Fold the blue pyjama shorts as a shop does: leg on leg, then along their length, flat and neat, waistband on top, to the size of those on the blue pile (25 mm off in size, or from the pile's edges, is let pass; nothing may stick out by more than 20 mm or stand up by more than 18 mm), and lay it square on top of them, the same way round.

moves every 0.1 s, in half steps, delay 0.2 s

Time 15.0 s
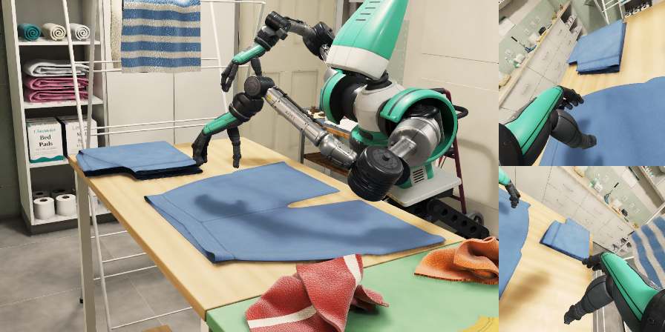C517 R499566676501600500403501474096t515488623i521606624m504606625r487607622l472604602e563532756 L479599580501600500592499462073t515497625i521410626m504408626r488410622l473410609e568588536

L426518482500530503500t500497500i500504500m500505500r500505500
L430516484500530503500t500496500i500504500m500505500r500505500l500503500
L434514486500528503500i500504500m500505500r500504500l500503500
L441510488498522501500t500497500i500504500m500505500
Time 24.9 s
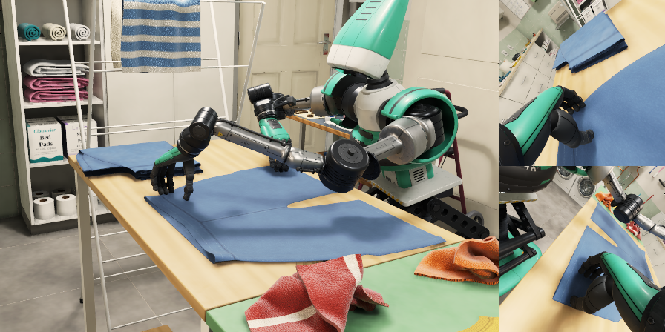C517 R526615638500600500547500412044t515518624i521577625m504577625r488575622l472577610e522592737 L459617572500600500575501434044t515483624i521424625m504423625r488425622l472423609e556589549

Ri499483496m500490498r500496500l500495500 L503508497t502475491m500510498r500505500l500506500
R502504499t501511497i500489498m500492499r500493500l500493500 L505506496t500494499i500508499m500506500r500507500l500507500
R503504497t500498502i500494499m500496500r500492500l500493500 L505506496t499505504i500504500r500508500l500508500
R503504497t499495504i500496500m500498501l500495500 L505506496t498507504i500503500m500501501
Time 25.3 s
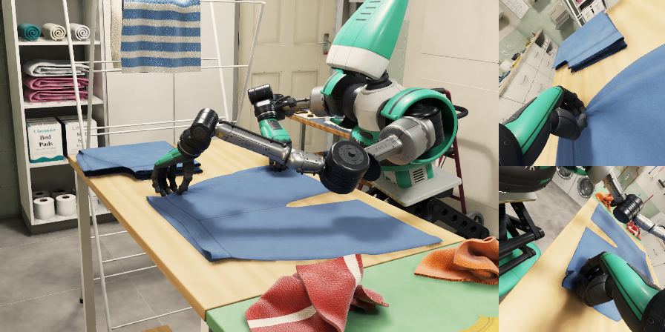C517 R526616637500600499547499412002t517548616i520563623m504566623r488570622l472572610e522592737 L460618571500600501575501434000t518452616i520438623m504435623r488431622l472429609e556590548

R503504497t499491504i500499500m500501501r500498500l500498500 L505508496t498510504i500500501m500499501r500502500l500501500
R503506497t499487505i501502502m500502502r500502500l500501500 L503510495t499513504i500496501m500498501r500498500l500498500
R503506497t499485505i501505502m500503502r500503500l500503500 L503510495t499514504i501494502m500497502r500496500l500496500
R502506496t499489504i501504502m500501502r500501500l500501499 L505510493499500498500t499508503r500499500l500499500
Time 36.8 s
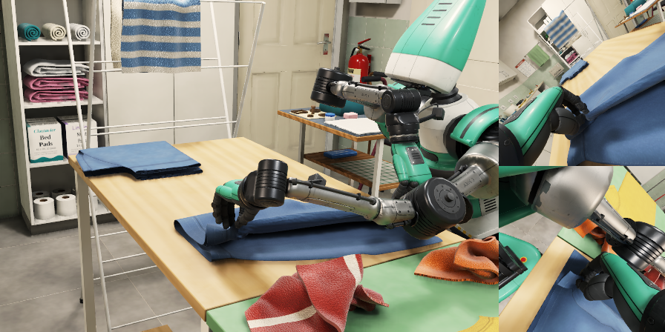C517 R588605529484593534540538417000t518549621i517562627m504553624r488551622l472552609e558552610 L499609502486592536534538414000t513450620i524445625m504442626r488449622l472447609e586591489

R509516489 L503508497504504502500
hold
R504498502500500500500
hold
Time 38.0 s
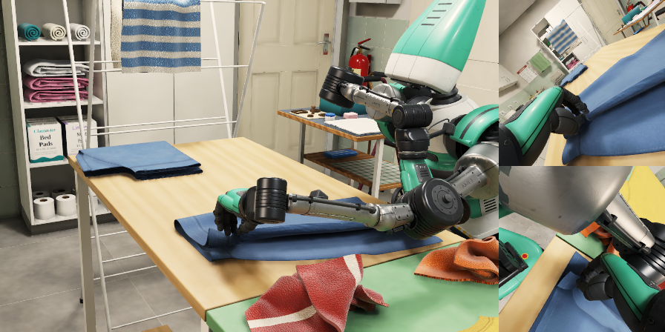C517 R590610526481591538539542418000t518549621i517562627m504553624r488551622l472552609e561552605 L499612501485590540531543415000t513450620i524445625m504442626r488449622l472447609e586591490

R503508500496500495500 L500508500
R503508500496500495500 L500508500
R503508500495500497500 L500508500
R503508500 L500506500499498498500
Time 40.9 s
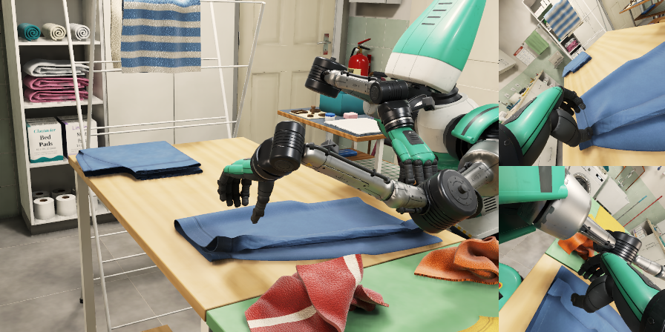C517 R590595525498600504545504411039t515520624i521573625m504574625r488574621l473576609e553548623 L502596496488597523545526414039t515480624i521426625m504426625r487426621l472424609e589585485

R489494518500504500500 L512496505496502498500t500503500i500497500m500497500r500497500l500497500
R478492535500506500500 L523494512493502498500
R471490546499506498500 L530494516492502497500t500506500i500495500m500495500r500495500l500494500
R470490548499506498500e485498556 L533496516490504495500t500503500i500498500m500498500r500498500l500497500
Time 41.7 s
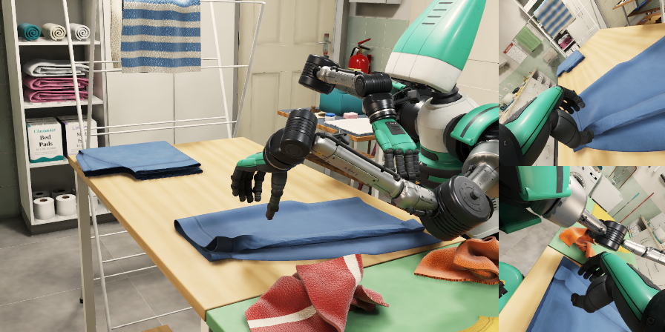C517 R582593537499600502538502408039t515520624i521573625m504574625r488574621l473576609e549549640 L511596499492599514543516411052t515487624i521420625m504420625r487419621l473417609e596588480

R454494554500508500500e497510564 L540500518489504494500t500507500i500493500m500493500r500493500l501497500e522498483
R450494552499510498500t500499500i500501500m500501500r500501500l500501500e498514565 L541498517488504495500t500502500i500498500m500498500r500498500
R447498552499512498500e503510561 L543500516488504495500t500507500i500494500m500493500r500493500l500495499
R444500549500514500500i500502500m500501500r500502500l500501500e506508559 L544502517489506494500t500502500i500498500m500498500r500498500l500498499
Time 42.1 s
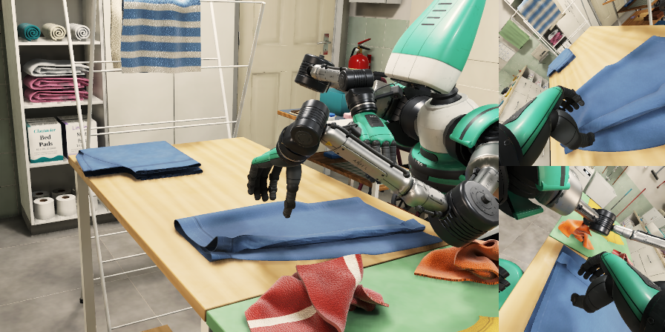C517 R573591548500600501533501405039t515520624i521574625m504574625r488574621l473576609e548551654 L519595502497600506540507409063t515492624i521414625m504414625r487413621l473412610e601588477

R441500548501516502500t500499500l500501500 L548504519489506494500t500507500i500493500m500493500r500494500l499494498
R443500550501518502500t500498500m500501500r500502500l500502500 L554504519490504495500t500502500i500498500m500498500r500499500l499496499
R443502550500516500500 L557508519490504495500t500507500i500493500m500493500r500493500l499493497
R443502550500516500500i500501500m500502500 L554510519490504495500t500502500i500498500m500498500r500497500l500497499
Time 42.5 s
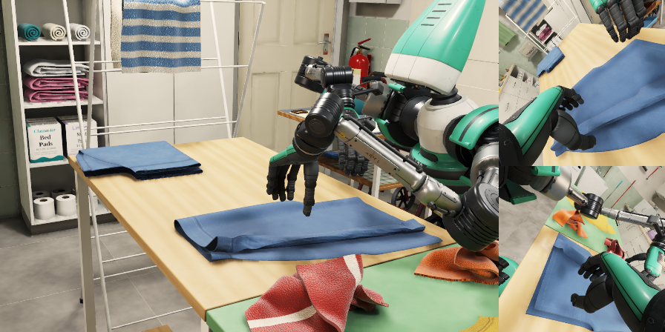C517 R561591559500600500522500402042t515519624i521575625m504575625r488576621l472578609e550553667 L529596506500600497537497407074t515497624i521408625m504408625r487408622l473409609e606589474

R441502548503516500500 L550512518489504494500t500507500i500493500m500493500r500493500l500494497
R443502547501516502500t500499500i500502500r500501500l500501500e517504544 L544514514489504494500t500503500i500498500m500498500r500498500l500497499
R444502546500516500500 L537516512490504495500t500507499i500496500m500493500r500493500l500495497
R449502545500516500500t500498500m500501500r500502500l500501500 L532516512492504497500t500503500i500498500m500497500r500497500l500496498
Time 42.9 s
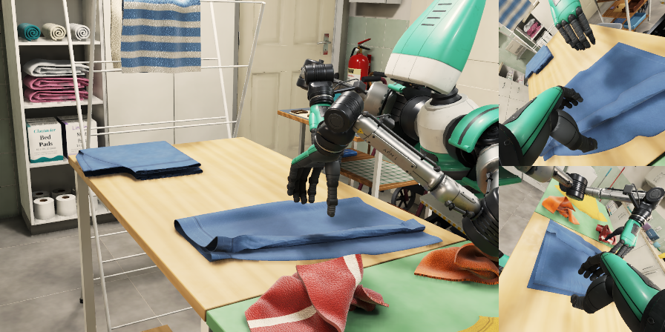C517 R549592569500600500510500401044t515517624i521576625m504577625r488577621l472579609e553556677 L540598509503599489534489407086t515503624i521402625m504403625r487402622l472403606e613589471

R449504542501516502500r500501500l500501500 L522518507490504495500t500507499i500493499m500492500r500493500l500493496
R449502536501514502500i500501500r500501500l500501500 L512518505492502497500i500494499r500495500
R448502529500512500500 L505522503495502497500
R447504522500512500500 L501526502
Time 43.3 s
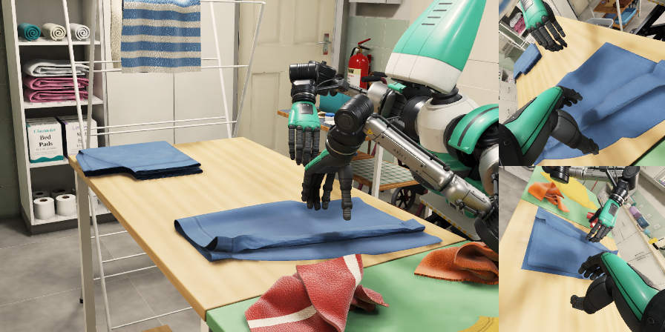C517 R537592578500600500498500400047t515516624i521578625m504578625r487578621l472580609e556558683 L546602511506598482531481407096t515510624i521396625m504396625r487396622l473399604e616589470

R449504518501512502500e503496503 L500530500
R455504515501512502500 L499530498
R472500511 L500520500
hold
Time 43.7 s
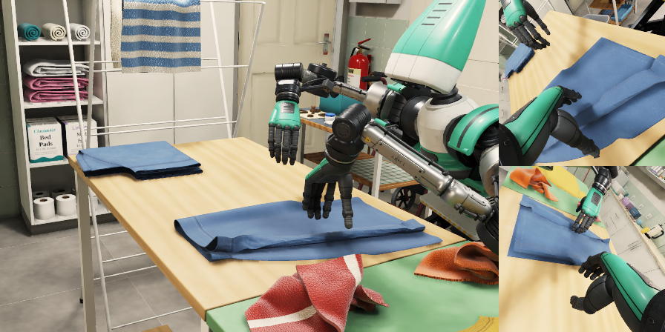C517 R526593583500600500490500401048t515515624i521578625m504578625r487579621l472580609e556559684 L547608511507598480530479407096t515512623i521395624m504394625r487393622l473398603e617591470

R500500500500500500500
hold
hold
hold
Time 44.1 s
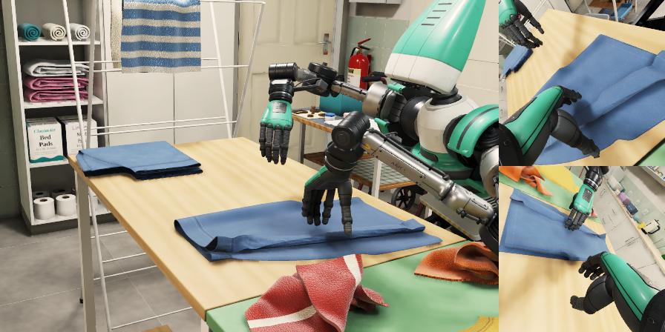C517 R524594584500600500488500401048t515515624i521578625m504578625r487579621l472580609e556559684 L547610511507598480530479407096t515512623i521395624m504394625r487393622l473398603e618591470

L502500499
L502504499500500503500
L500506497
L500508497
L500508500
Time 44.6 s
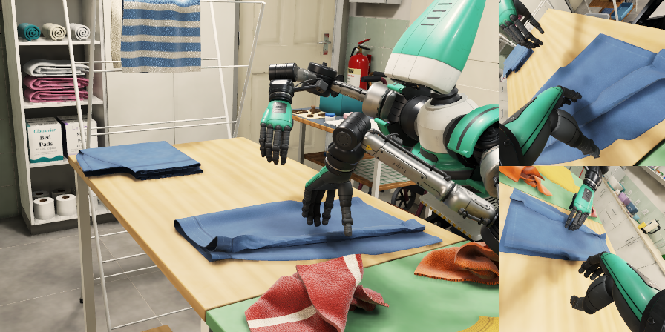C517 R524594584500600500488500401048t515515624i521578625m504578625r487579621l472580609e556559684 L547610511505598480530480407096t515512623i521395624m504394625r487393622l473398603e619591469

L501510502
L501508502
L500508500
L500508500
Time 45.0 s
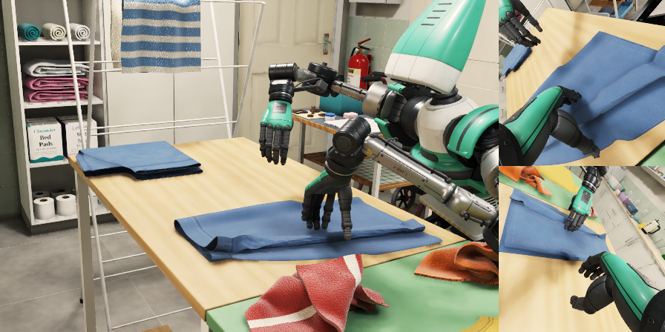C517 R524594584500600500488500401048t515515624i521578625m504578625r487579621l472580609e556559684 L547612511506598480531479407096t515512623i521395624m504394625r487393622l473398603e620591469

L500510500
L500498500
hold
hold
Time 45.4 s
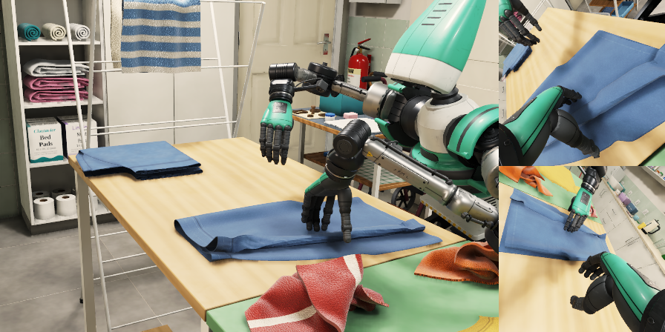C517 R524594584500600500488500401048t515515624i521578625m504578625r487579621l472580609e556559684 L547613511505598481531480407096t515512623i521395624m504394625r487393622l473398603e620591469

hold
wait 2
L502498499499500498500
L500494497499500496500
L503494492
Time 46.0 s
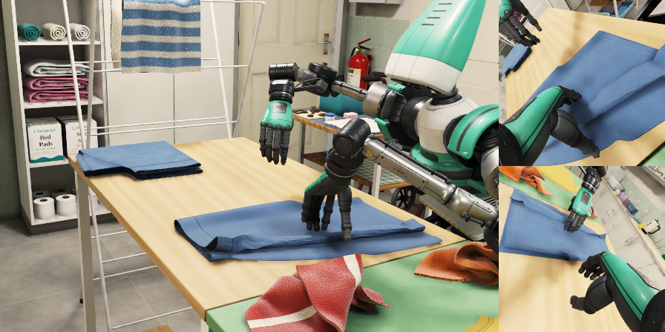C517 R524594584500600500488500401048t515515624i521578625m504578625r487579621l472580609e556559684 L546613511506598480530480407096t515512623i521395624m504394625r487393622l473398603e620591469

L508498485
L511498480
L511498480
L511500480
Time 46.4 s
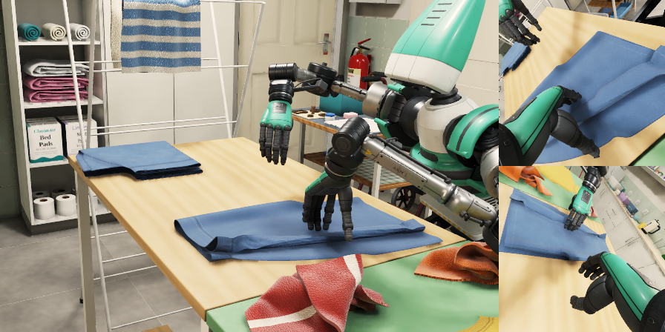C517 R524594584500600500488500401048t515515624i521578625m504578625r487579621l472580609e556559684 L548612508507598480530479407096t515512623i521395624m504393625r487393622l473398603e621591469

L511500480
L511498480
L511498480t500498501i500502501m500503500r500503500l499500500
L513500481t501496501m500502500r500506500l499502501
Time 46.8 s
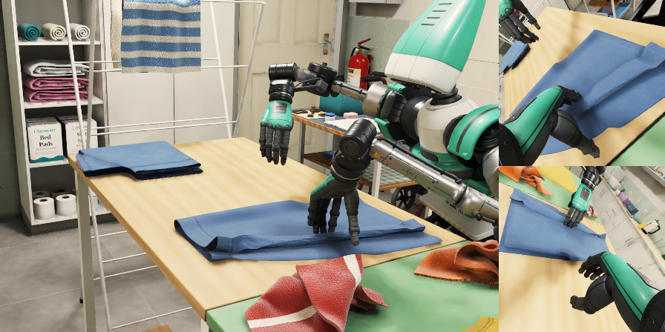C517 R524594584500600500488500401048t515515624i521578625m504578625r487579621l472580609e556559684 L550612504507598480530479407096t515512623i521395624m504393625r487393622l473398603e625589468

L511500482t501487503i500507502m500504501r500506500
L508500485t500496501i500503500m500505500r500503500
L508500485t500491502i500504501m500503500r500503500l499500500
L508500485t500503499i500500499l500499500
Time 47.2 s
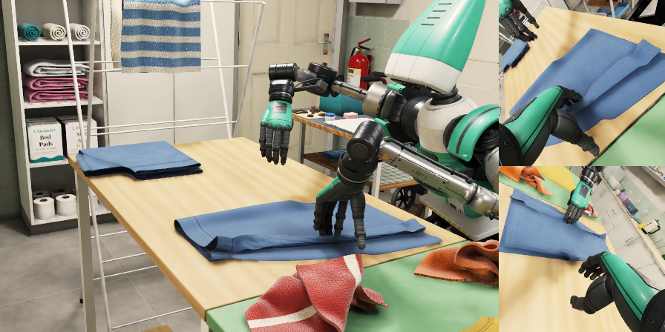C517 R524594584500600500488500401048t515515624i521578625m504578625r487579621l472580609e556559684 L552612500507598480530479407091t515505625i521399626m504396626r487399622l473402606e628587467

L508500485t500500499i500504500m500505500r500505500l500501501
L507500486
L508500488t500497499i500504500m500505500r500505500l500504502
L508500488i500504500m500505500r500504500
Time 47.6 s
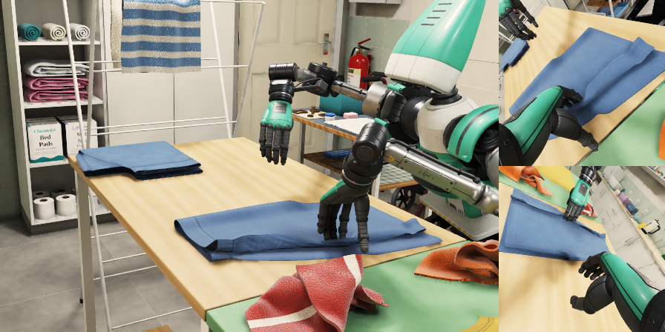C517 R524594584500600500488500401048t515515624i521578625m504578625r487579621l472580609e556559684 L554612497507598480530479407086t515503626i521403626m504401625r487403622l472403606e631586466

L508500488t500496500i500504500m500505500r500505500l500504501
L506498489t500495500i500504500m500505500r500505500l500503501
L505496490i500504500m500505500r500505500l500504501
L506494492t500496500i500504500m500505500r500504500
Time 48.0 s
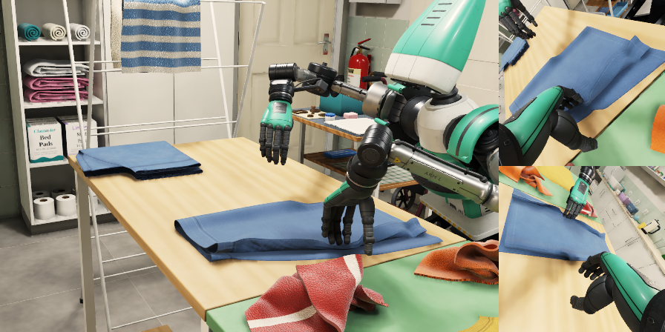C517 R524594584500600500488500401048t515515624i521578625m504578625r487579621l472580609e556559684 L555612494507598480530479407077t515500625i521408626m504407625r487409622l473409608e633584466

L505492493t500496500i500504500m500505500
L503484495t500496500i500501500m500501500r500503500l500503500
L502478496t500483500i500508500m500504500r500504500l500504500
L502472499t500498500i500501500m500501500r500501500l500501500
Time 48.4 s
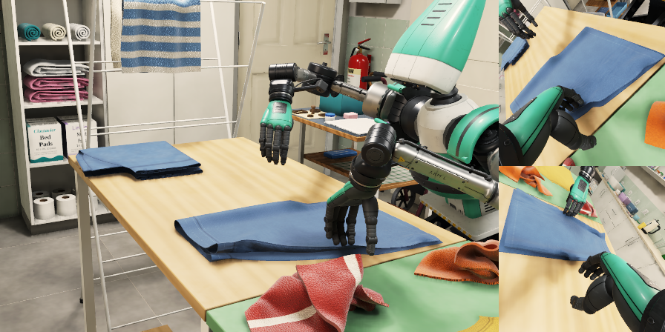C517 R524594584500600500488500401048t515515624i521578625m504578625r487579621l472580609e556559684 L556611493507598480530479407066t515494625i521413626m504413625r487413622l473412609e634584466

L503472500t500488499i500507500m500506500r500505500l500504500
L500482500t500507500i500497500m500499500r500497500l500497500
L500494500t500506500r500497500
hold
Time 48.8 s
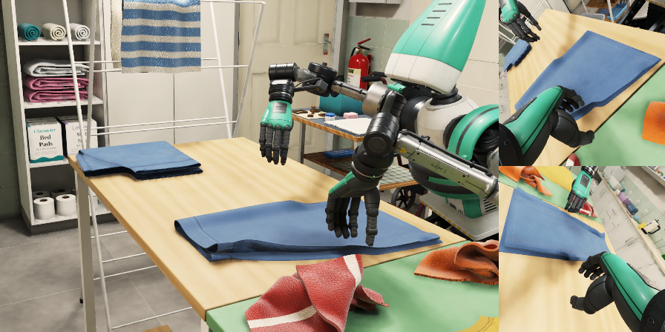C517 R524594584500600500488500401048t515515624i521578625m504578625r487579621l472580609e556559684 L556605492507598480530479407052t515484624i521418626m504417625r487418622l473416609e632584466

hold
L481496506
L461494510501498502500
L450494512
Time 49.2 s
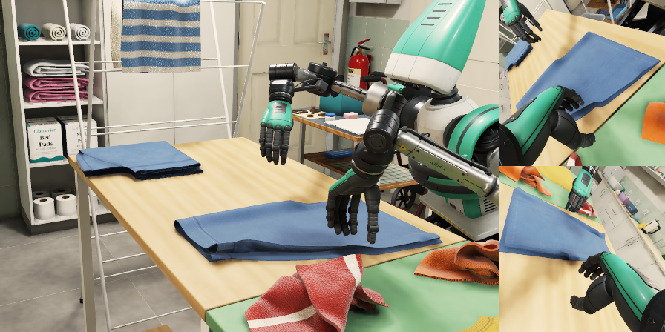C517 R524594584500600500488500401048t515515624i521578625m504578625r487579621l472580609e556559684 L556605492507598480530479407062t515492625i521414626m504414625r487414622l473412609e630585466

L444496512498498501500
L441496512498498501500
L438496511
L437496510500498500500
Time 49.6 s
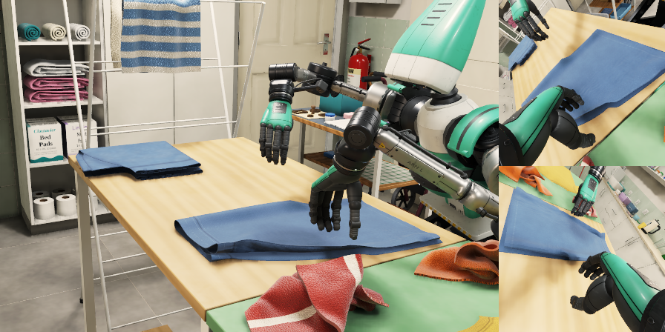C517 R524594584500600500488500401048t515515624i521578625m504578625r487579621l472580609e556559684 L545604495507598480532479407063t515492625i521414626m504414625r487414622l473412609e617589470

L433496508498496501500
L430498508500496503500
L427500505500496503500
L426502503
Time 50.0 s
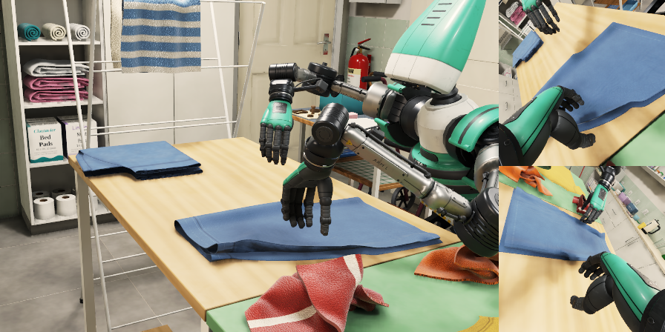C517 R524594584500600501488500401048t515515624i521578625m504578625r487579621l472580609e556559684 L531604497508598480534479408063t515492625i521414626m504414625r487414622l473412609e603590476

L426504501498496501500
L429506498
L434508497500496503500
L444510496500496503500
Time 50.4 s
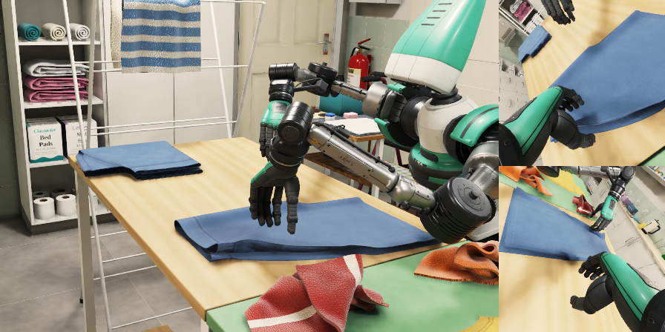C517 R524594584500600500488500401048t515515624i521578625m504578625r487579621l472580609e556559684 L515605498508598481536479409063t515492625i521414626m504414625r487414622l473412609e590586484

L452512494
L461522495
L471530494
L483522496
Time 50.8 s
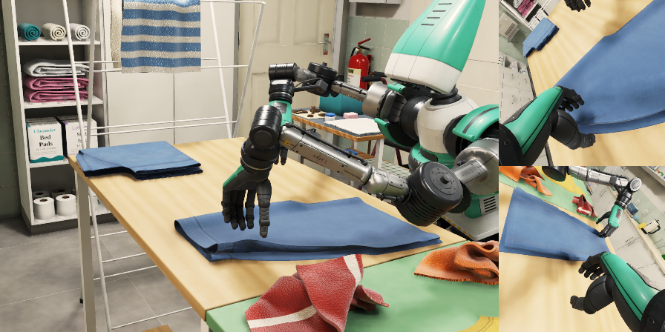C517 R524594584500600500488500401048t515515624i521578625m504578625r487579621l472580609e556559684 L504607497508598481538479410063t515492625i521414626m504414625r487414622l473412609e582582492

hold
hold
hold
hold
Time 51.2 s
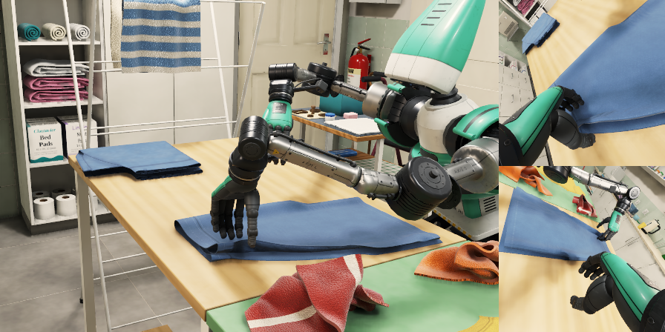C517 R524594584500600500488500401048t515515624i521578625m504578625r487579621l472580609e556559684 L501611496508598481538479410063t515492625i521414626m504414625r487414622l473412609e581582493

hold
L500502500502498499500
L502506499
L500510500
L500510500
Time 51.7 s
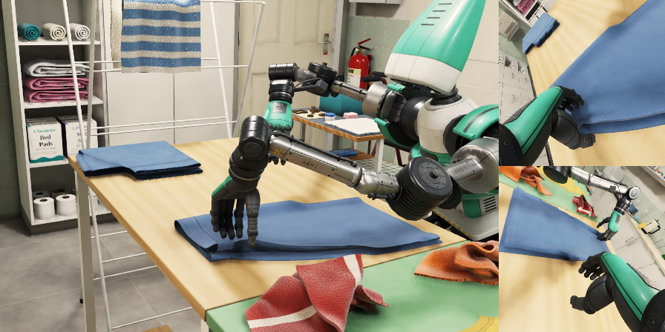C517 R524594584500600500488500401048t515515624i521578625m504578625r487579621l472580609e556559684 L501612496508598481539480410063t515492625i521414626m504414625r487414622l473412609e581582493

L500508500
L500506500
L500506500
L500508500
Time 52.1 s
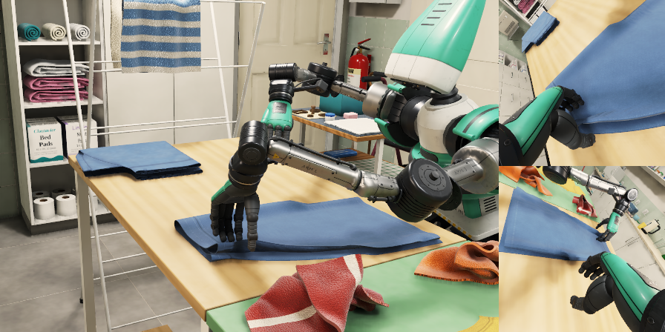C517 R524594584500600500488500401048t515515624i521578625m504578625r487579621l472580609e556559684 L501614496508598481539480410063t515492625i521414626m504414625r487414622l473412609e581583493

L502508499
L500498500
L500498500
hold
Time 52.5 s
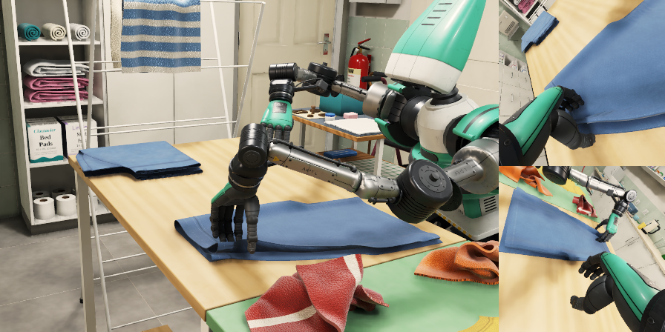C517 R524593584500600500488500401048t515515624i521578625m504578625r487579621l472580609e556559684 L501615496508598482539480410062t515492625i521414626m504414625r487414622l473412609e581584493

hold
Li501499499
hold
L502500499
L502496499499500498500
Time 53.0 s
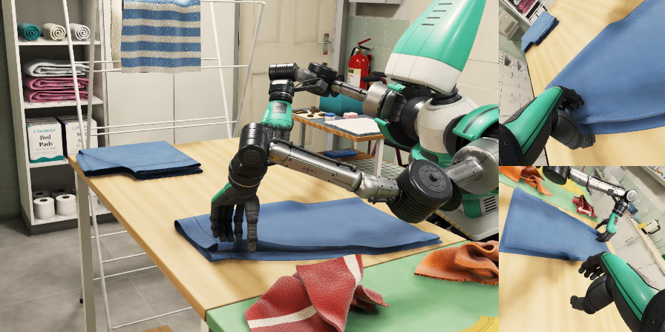C517 R524594584500600500488500401048t515515624i521578625m504578625r487579621l472580609e556559684 L501614496508598481539480410063t515492625i521414625m504414625r487414622l473412609e581584493

L503494497
L505496490i500500501
L508498482
L510498478
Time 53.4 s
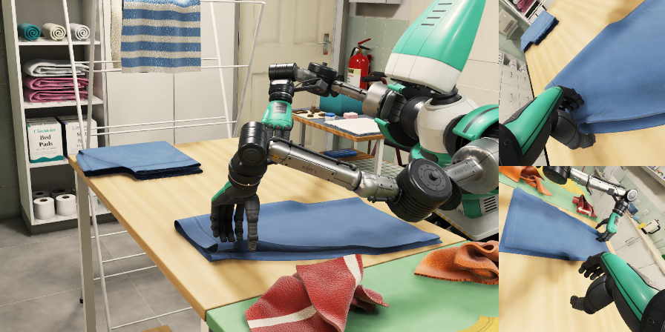C517 R524594584500600500488500401048t515515624i521578625m504578625r487579621l472580609e556559684 L501614495509598481538479410063t515492625i522413625m504414625r487414622l473412609e581583493

L510498478i499501500
L510500478
L508500479
L508500479
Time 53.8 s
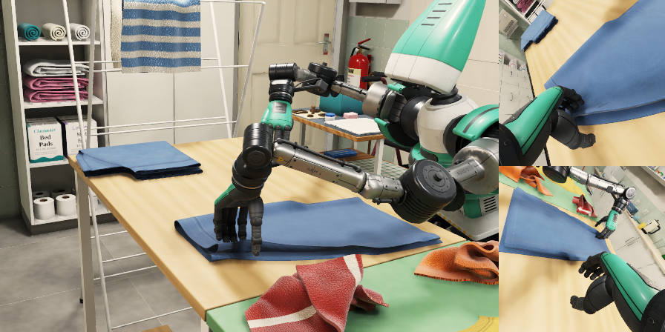C517 R524594584500600500488500401048t515515624i521578625m504578625r487579621l472580609e556559684 L503614491509598481539479410063t515492625i521414625m504414625r487414622l473412609e583583491

L510500481
L508504485
L505506490
hold
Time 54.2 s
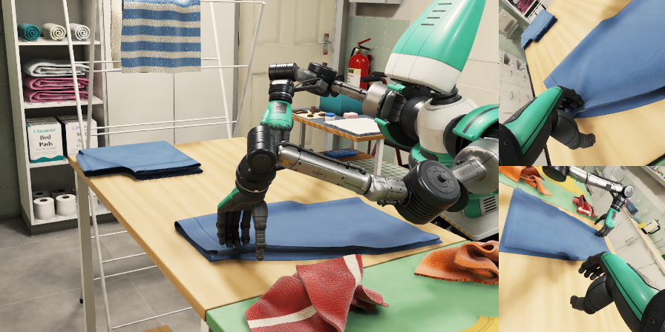C517 R524594584500600500488500401048t515515624i521578625m504578625r487579621l472580609e556559684 L505614487509598481539479410063t515492625i521414625m504414625r487413622l473412609e584583490

hold
L502498499
L503496495
L505496488
L507496483
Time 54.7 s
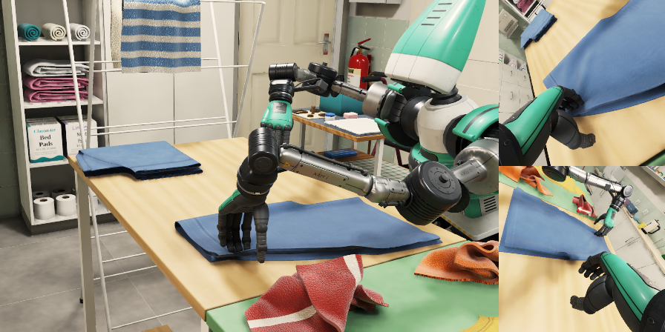C517 R524594584500600500488500401048t515515624i521578625m504578625r487579621l472580609e556559684 L505614486509598481538479410063t515492625i521414625m504414625r487413622l473412609e584583490

L508498482m500501500
L510498481
L508498479
L508496482
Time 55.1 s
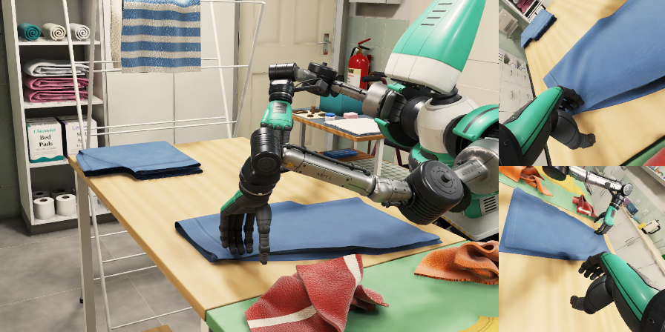C517 R524594584500600500488500401048t515515624i521578625m504578625r487579621l472580609e556559684 L506614483509598481539479410063t515492625i521414625m504414625r487413622l473412609e585583489

L505488488
L505478493
L502468499
L500464503
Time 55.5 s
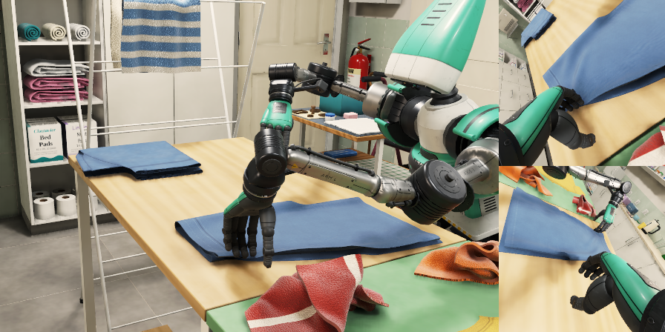C517 R524594584500600500488500401048t515515624i521578625m504578625r487579621l472580609e556559684 L508612479509598481539479410063t515492625i521414625m504414625r487413622l473412609e585581488

L498466507
L500472506
L498484504
hold
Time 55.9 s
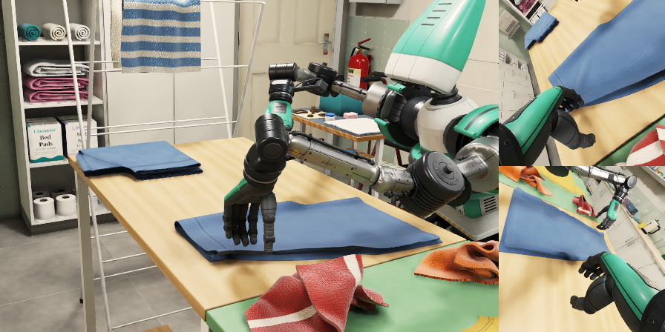C517 R524594584500600500488500401048t515515624i521578625m504578625r487579621l472580609e556559684 L508605480509598481538479410063t515492625i521414625m504414625r487413622l473412609e584577489

L500498500
hold
R499500498 L500500500498498501500r500501500
R492502488500506500500 L497500505501490502500t500495500i500503500m500501500
R483504478499510498500 L494500508503480503500t500499500i500501500l500501500
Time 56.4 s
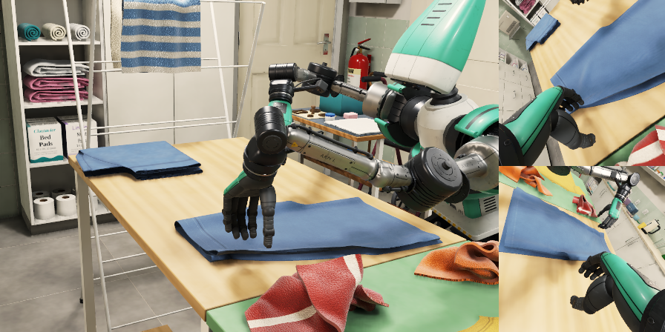C517 R524594584500600500488500401048t515515624i521578625m504578625r487579621l472580609e556559684 L507604480509598481539479410063t515492625i521414625m504414625r487413622l473412609e584577490

R478504472499512498500 L491500508504474505500t500495500i500503500m500502500
R475504469499512498500 L491500508505472503500t500500499i500501500m500501500r500501500l500501500
R475504466499514498500 L491500511505470503500t500501500
R474506464499516498500 L489500512504468505500t500501500r500502500l500501500
